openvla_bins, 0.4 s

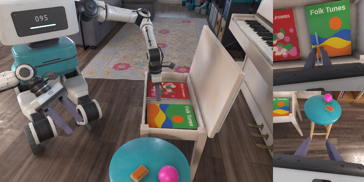R -244 132 786, 58 77 26, -34 52 -78, 60. L 122 36 1120, 14 82 55, -3 56 -83, 21. Camera 1106, 0 -83 -56

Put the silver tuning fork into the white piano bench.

128 128 128 128 128 128 119 138 133 189 129 133 131 1
